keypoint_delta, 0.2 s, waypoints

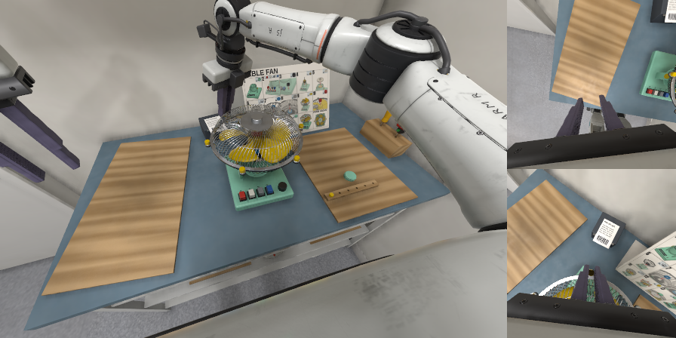R -96 305 510, -22 95 22, 70 0 71, 13. L -344 220 191, 0 100 0, 81 0 58, 39. Base. Head -15 50. Camera 534, 0 76 65, 100 0 0

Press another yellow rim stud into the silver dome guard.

R500499499493500493507500507 L500500500 B500500500 E500500
